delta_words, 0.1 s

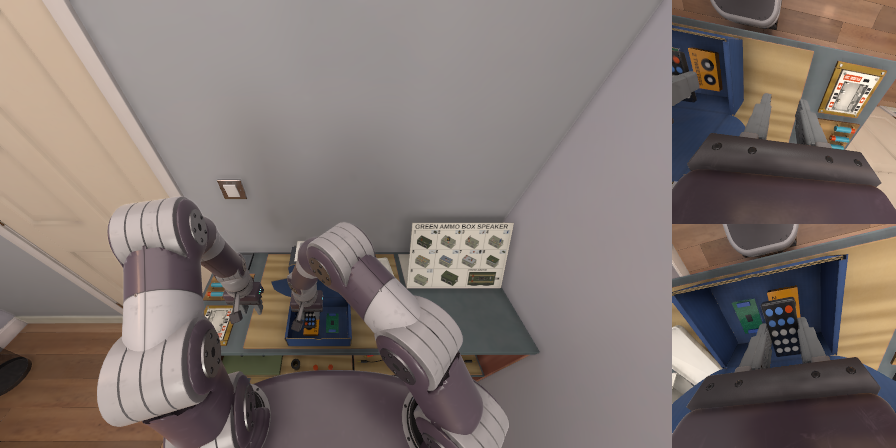R -86 750 331, 2 100 2, -100 2 0, 39. L -264 691 322, 0 100 -2, -100 0 1, 36. Base. Camera 862, 0 70 72, 100 0 0

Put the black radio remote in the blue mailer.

R left 2 down 38 away 6 tipleft 1 close 3 L away 1 B500500500
